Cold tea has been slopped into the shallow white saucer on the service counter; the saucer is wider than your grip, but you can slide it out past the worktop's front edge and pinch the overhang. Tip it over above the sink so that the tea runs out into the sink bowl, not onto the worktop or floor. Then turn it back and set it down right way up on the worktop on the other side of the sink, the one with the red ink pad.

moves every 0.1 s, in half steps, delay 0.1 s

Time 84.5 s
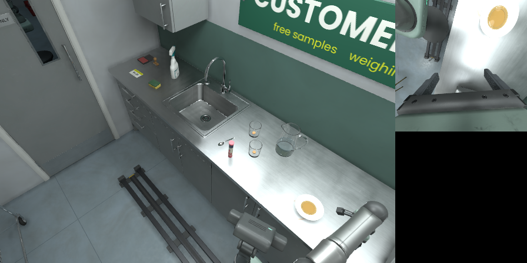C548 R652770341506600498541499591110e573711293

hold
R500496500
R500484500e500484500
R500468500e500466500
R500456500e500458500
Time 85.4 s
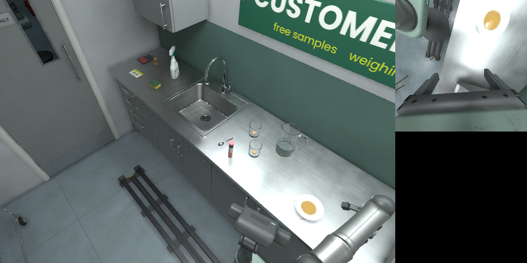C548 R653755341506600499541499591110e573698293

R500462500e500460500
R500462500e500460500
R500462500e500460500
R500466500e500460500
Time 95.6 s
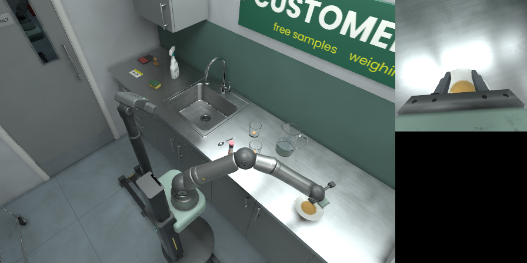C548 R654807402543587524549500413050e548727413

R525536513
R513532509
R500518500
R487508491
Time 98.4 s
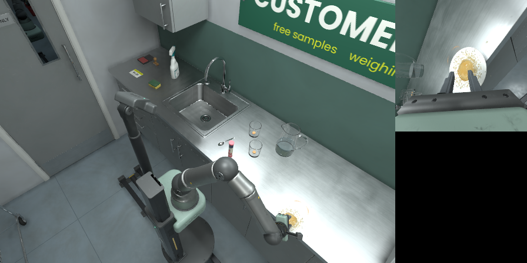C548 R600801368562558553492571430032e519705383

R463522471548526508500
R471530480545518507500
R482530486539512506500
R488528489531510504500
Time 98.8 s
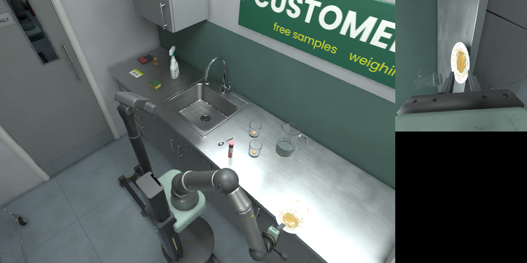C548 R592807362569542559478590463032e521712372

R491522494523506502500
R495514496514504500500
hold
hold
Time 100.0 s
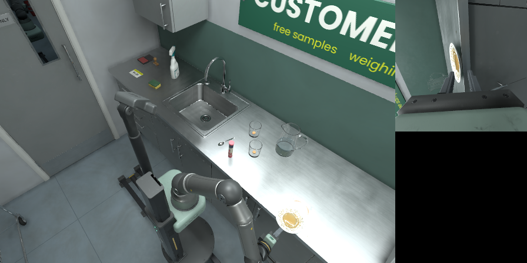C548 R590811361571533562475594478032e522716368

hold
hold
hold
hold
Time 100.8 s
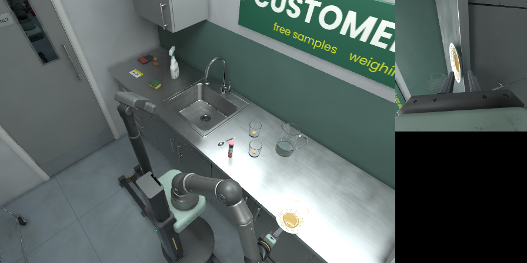C548 R590811361571533562475594478032e522716368

hold
hold
hold
hold
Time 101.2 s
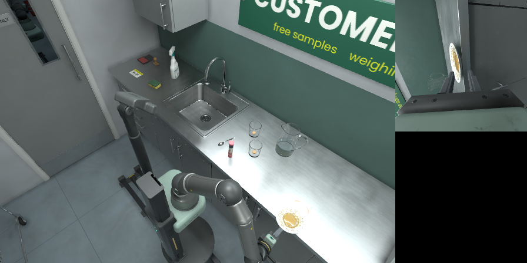C548 R590811361571533562475594478032e522716368

hold
hold
hold
hold
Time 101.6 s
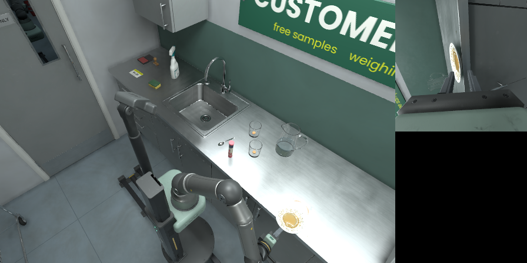C548 R590811361571533562475594478032e522716368

hold
hold
hold
hold
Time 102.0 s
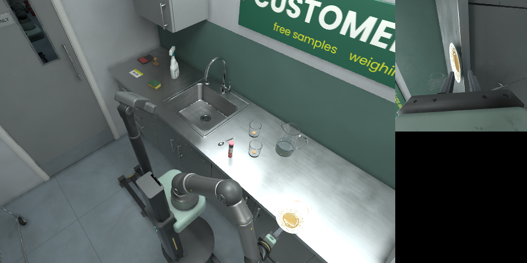C548 R590811361571533562475594478032e522716368

hold
hold
hold
hold
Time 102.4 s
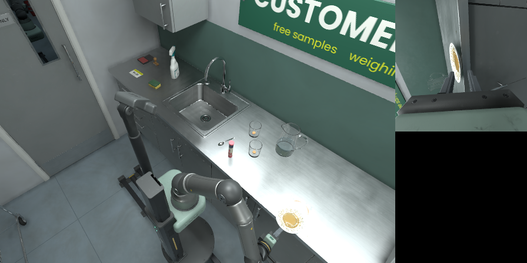C548 R590811361571533562475594478032e522716368

hold
hold
hold
hold
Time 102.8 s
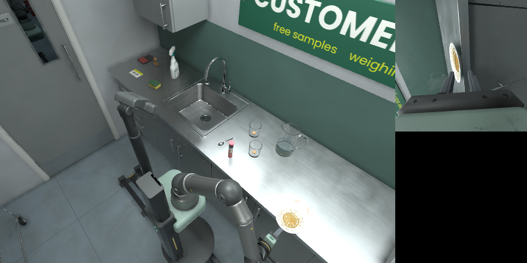C548 R590811361571533562475594478032e522716368

hold
hold
hold
hold
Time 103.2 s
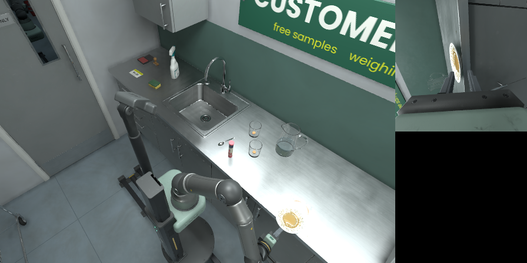C548 R590811361571533562475594478032e522716368

hold
hold
hold
hold
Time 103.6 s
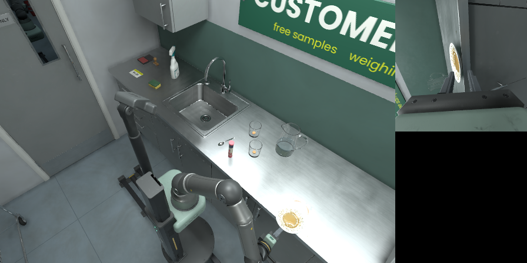C548 R590811361571533562475594478032e522716368

hold
hold
hold
hold
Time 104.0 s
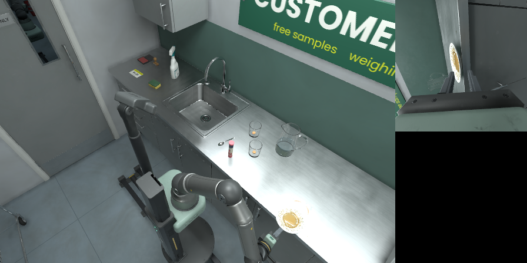C548 R590811361571533562475594478032e522716368

hold
hold
hold
hold
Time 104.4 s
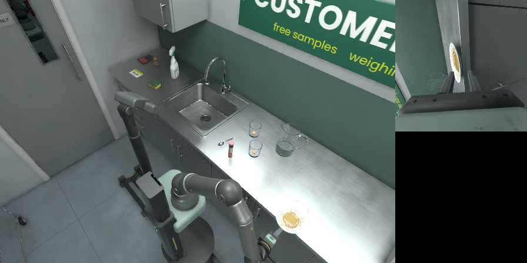C548 R590811361571533562475594478032e522716368

hold
hold
hold
hold
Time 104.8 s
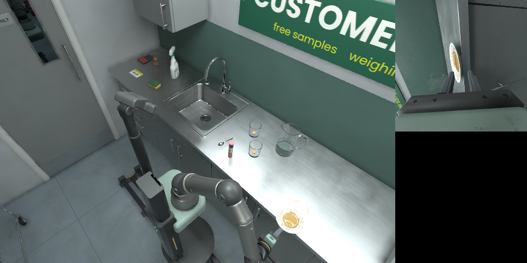C548 R590811361571533562475594478032e522716368

hold
hold
hold
hold
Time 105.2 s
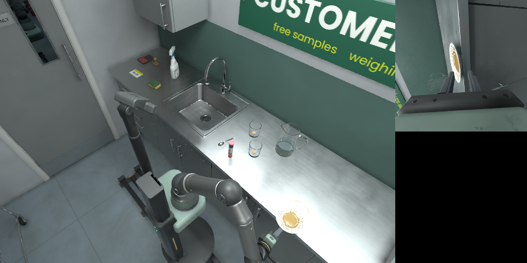C548 R590811361571533562475594478032e522716368

R504502502501500502496
R507502507
R513504513
R520506516500500500494
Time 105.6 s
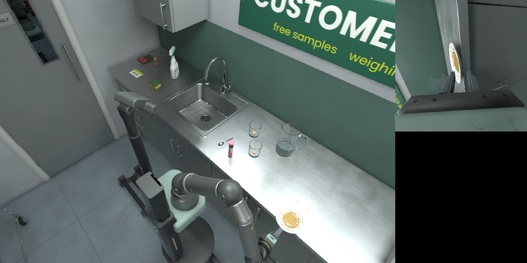C548 R591811362571534562474594478028e523716368

R523508518
R522508519
R521508518
R520510516
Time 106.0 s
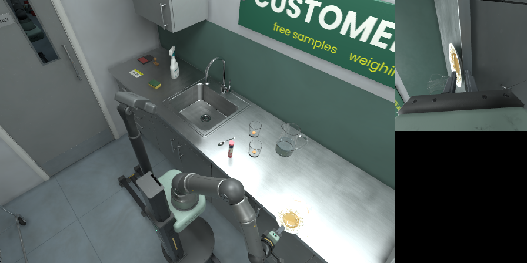C548 R596813366571534562474594478022e526717370

R513508513
R507504507
R504502502
hold
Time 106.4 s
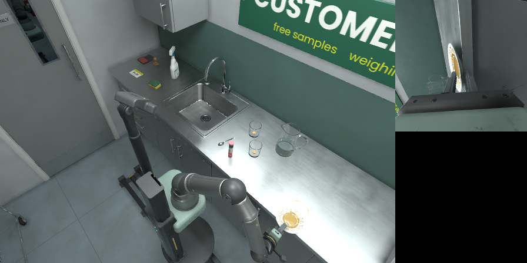C548 R599814368571534562474594478022e527718370

hold
R500498500500500500478
hold
R500500500
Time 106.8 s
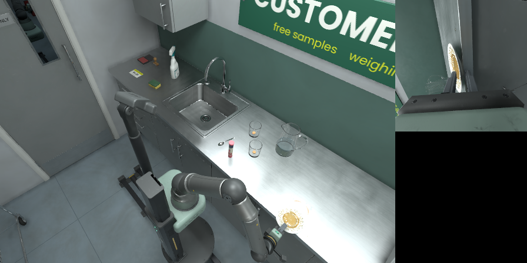C548 R599814368571534562474594478002e527718371

hold
hold
R500492500
R500486500
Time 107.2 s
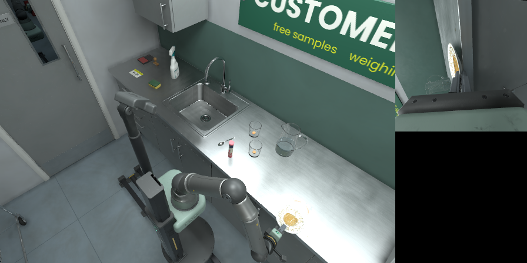C548 R599814368571534562474594478002e527718371

R500488500
hold
R500498500
hold
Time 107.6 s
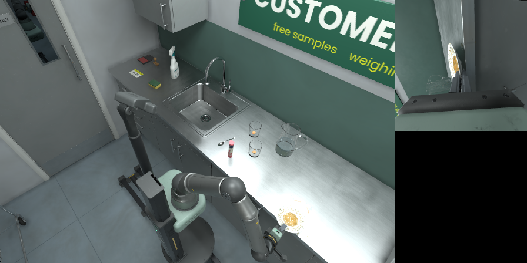C548 R599812368571534562474594478002e526717371

hold
hold
hold
hold
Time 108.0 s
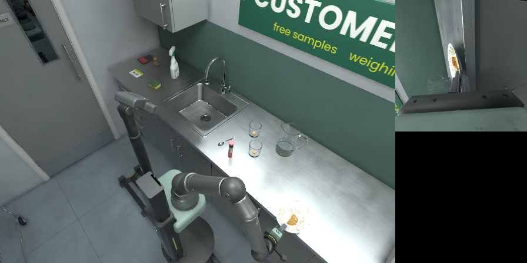C548 R599812368571534562474594478002e526717371

hold
hold
hold
hold
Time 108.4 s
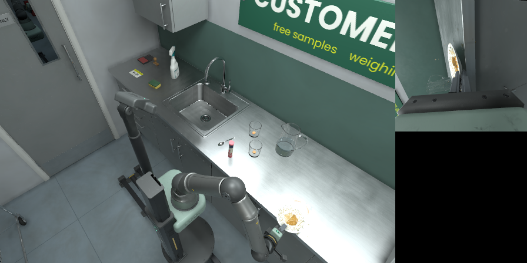C548 R599812368571534562474594478002e526717371

hold
hold
hold
hold
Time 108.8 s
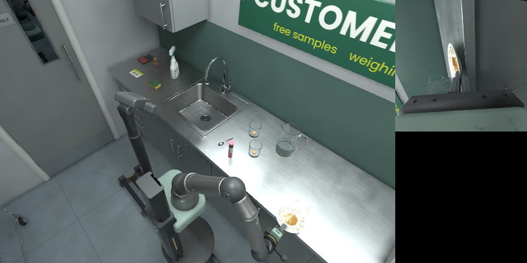C548 R599812368571534562474594478002e526717371

hold
hold
hold
R497490507501498497500
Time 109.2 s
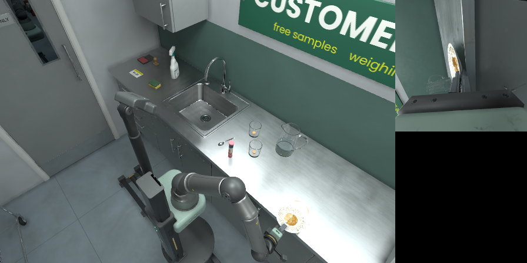C548 R599812368571534562474594478002e526717371

R495480518
R491466534502494499500
R486452549502490499500
R481434567501488497500
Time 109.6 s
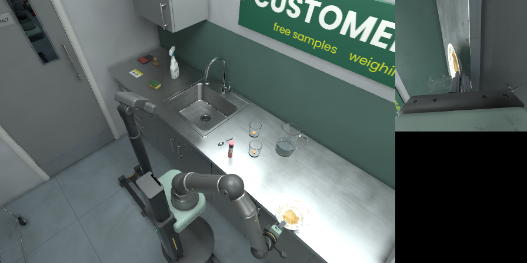C548 R598807374569534564475594477002e523711376

R477418580501486497500
R473406593499482498500
R471400601501480497500
R466404607501480497500
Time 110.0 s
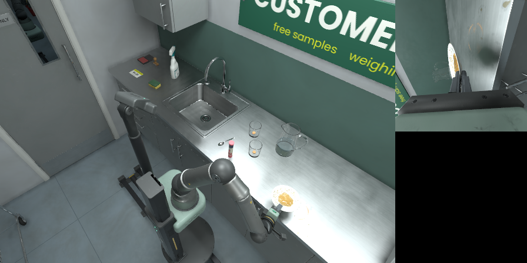C548 R592788392561534572479594473002e510697390

R462414609501482497500
R458426614502482499500
R453438620502480499500
R447452623502480499500
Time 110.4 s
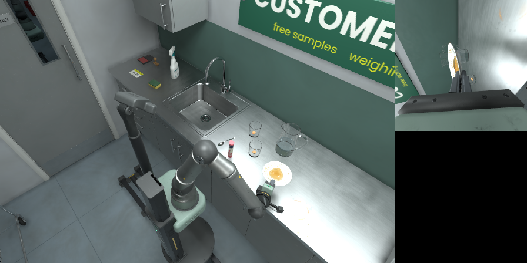C548 R583770418550533580484594471002e493688404

R443464628502480499500
R438478634502480499500
R433488637502480499500
R431494638502480499500
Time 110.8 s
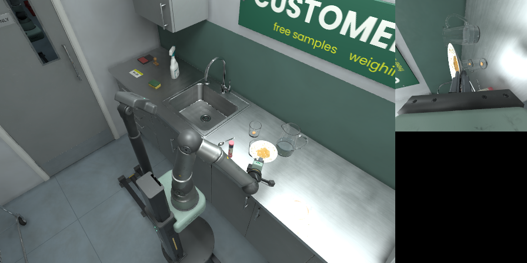C548 R570764447538533586489594469002e479685412

R429498639500480500500
R428498640500480500500
R428498640502480499500
R430500641502480499500
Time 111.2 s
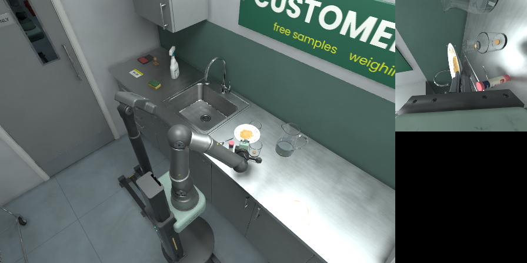C548 R554763479524534591494594467002e472684416

R430500641502480499500
R432502640502480499500
R434506639502480499500
R440514637503480501500
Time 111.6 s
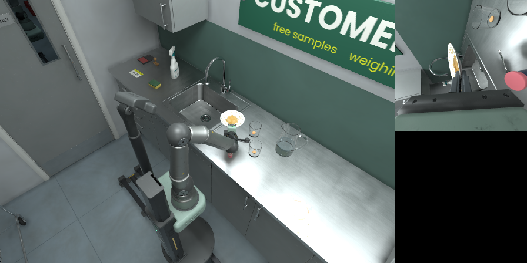C548 R538764510511534594500594466002e476685420

R446524636501480502500e588516534
R452536634500482500500e606526544
R457544631502482499500e614538561
R462556631503480501500
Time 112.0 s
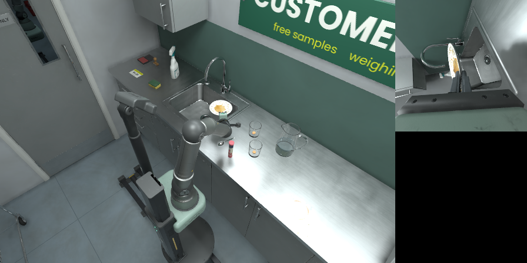C548 R526771540497534594505594466002e497690430

R469566628503480501500
R476570619503482498500
R479570610503482493500
R486562594505482485500
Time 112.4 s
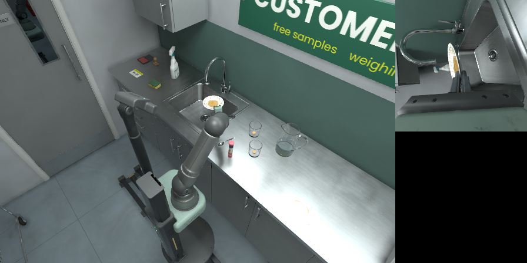C548 R518785568483533593511594468002e518706450

R492552574507482477500
R496536550509480466500
R500522533511480458500
R501510516514482451500
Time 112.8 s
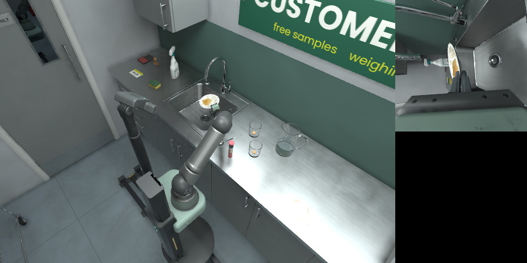C548 R515795582475534591535591476002e522716462

R500504504516480447500
R503500501515480445500
R503498501517480444500
R500498500518478442500
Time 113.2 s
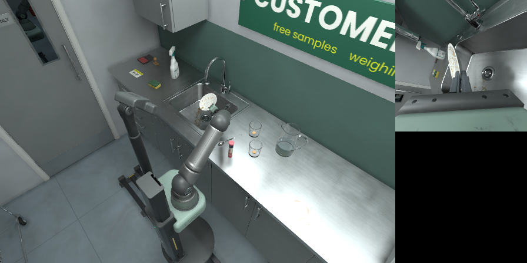C548 R515796584475534591571570493002e518715464

R502500499519476436500
R502500499520474431500
R502500499521474425500
R500498500522474422500
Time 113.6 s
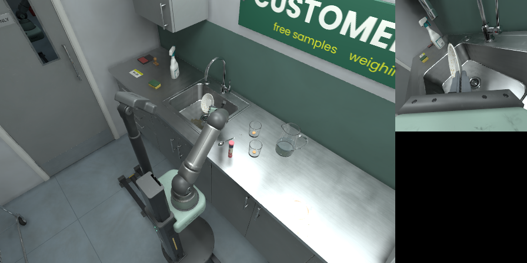C548 R516796583475533591595525517002e514714467

R500498500522472422500
R500498500522470422500
R501500502522472422500
R500500500522474430500
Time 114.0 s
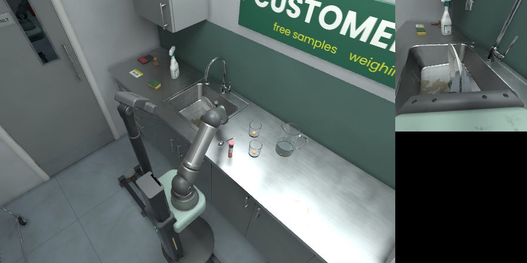C548 R516796584475534591585463537002e509713469

R500500500517478440500e479496511
R500498500511486458500
R498498501508492476500
R502500499505496490500
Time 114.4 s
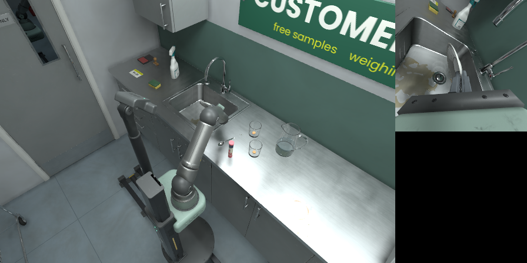C548 R515796584476534591558430542002e506712471

R500500500502498496500
hold
hold
R499498498497504511500
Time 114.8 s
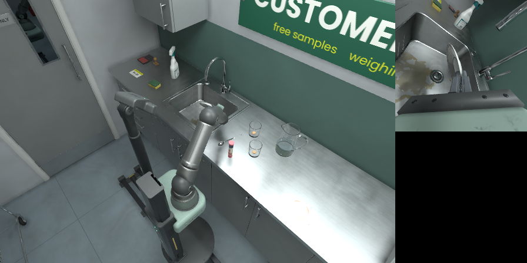C548 R516796584475533591555427541002e506713471

R497498495493508526500
R496498493488516545500
R496498490484524565500
R494498487481528576500
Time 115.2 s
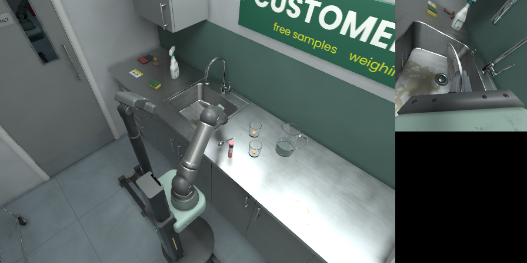C548 R515796583475534591575448540002e508712469

R491498486479528579500
R491498486478528582500
R491500486478528582500
R490500485477530580500
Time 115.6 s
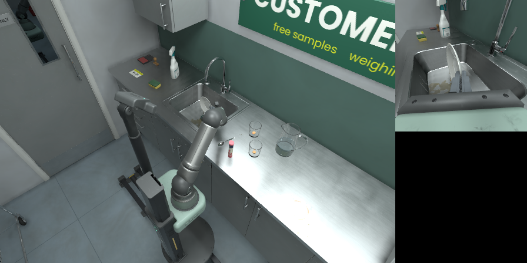C548 R513796580475533591597509523002e512711465

R488500481479530579500
R480498472484530576500
R471498462486530572500
R462496451488532567500
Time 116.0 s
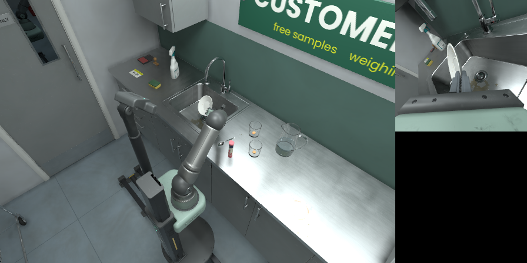C548 R509796574477532592577564497002e514709460

R455498441489534561500e469466473
R451500434490534556500e462464474
R448500433491532553500e464466473
R454500439492530548500
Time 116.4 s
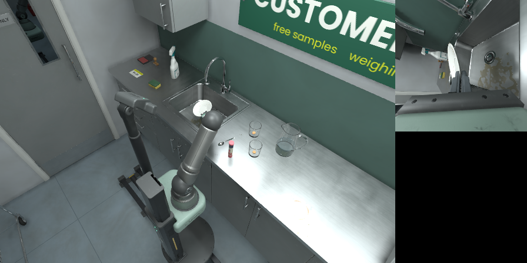C548 R499796561487532594536590475002e507702453

R461500449494524539500
R473500465496516528500
R484500479499510517500
R495498492
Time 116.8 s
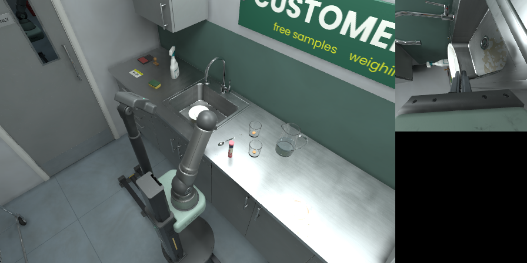C548 R492796551494534594506594467002e502698450

hold
R500500500
hold
hold
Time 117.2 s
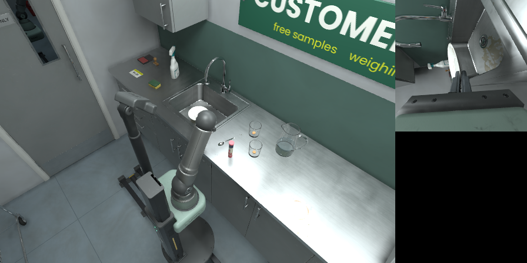C548 R491796550494534594504594467002e502698450

B501504500
B501509500
B499515500
B499522500
